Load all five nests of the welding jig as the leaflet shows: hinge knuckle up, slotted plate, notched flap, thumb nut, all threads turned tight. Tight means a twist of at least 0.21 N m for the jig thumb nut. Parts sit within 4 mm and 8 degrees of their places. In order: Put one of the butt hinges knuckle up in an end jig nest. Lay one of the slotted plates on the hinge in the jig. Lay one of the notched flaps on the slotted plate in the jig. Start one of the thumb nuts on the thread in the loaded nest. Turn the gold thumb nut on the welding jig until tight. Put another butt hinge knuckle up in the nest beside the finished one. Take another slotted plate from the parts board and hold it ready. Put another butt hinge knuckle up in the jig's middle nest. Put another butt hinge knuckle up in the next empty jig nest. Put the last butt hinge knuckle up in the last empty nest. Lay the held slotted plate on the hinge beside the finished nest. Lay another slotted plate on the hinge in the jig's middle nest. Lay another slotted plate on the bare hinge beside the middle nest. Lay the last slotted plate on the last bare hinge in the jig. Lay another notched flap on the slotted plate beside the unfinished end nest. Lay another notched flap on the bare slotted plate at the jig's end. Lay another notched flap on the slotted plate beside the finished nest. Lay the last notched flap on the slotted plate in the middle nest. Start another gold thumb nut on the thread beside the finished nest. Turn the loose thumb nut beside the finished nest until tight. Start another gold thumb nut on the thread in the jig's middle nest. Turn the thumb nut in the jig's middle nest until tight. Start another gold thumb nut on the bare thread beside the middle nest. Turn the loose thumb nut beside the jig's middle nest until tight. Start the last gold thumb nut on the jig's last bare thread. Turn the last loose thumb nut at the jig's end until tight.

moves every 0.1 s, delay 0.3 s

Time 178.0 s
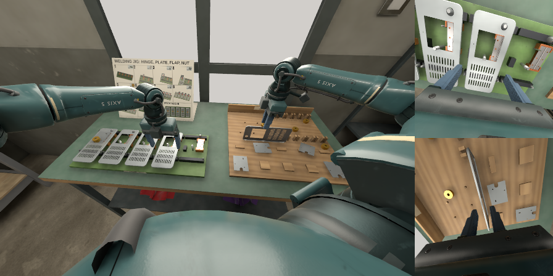C546 R561599360499600499489499401027e611542305 L459607340500600500600500491094e418529281 E475546

R500505500
R500503500
hold
R500501500
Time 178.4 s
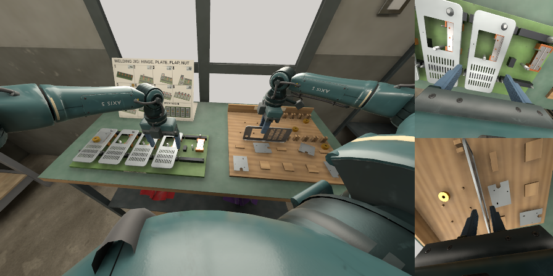C546 R561604360499600499490499401027e611542306 L459607340500600500600500491094e418530281 E475546

R500500500500500500473
hold
hold
hold
